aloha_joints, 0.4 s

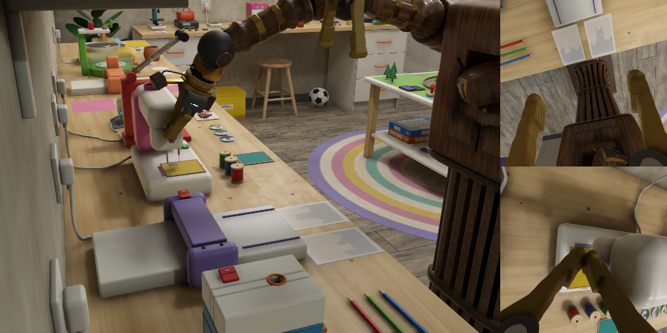R joints 111 -8 -7 44 -18 -46 22, 716 -257 162, 39 -34 -85, -15 -94 31, 0. L joints 150 -13 35 69 -8 -79 38, 457 -27 363, 0 0 -100, 0 -100 0, 100. Torso joints 341. Camera 906 747 497, -32 -87 -38, -94 34 1
[2.622, -0.225, 0.607, 1.210, -0.140, -1.373, 0.658, 1.00, 1.941, -0.145, -0.128, 0.767, -0.321, -0.806, 0.390, 0.00, 0.341]

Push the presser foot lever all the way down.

[2.620, -0.225, 0.606, 1.207, -0.140, -1.374, 0.657, 1.00, 1.904, -0.146, -0.135, 0.734, -0.324, -0.806, 0.396, 0.00, 0.341]
